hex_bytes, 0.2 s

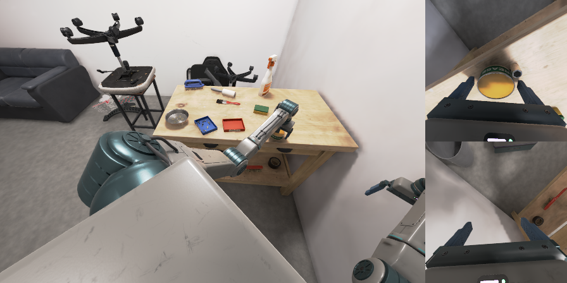R 665 567 170, 0 100 0, -64 0 76, 110. L 379 598 581, 16 97 20, -77 0 64, 97. Camera 623, 0 76 65, 100 0 0

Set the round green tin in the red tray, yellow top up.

8008008008008008000007FE7F38078008008006FB
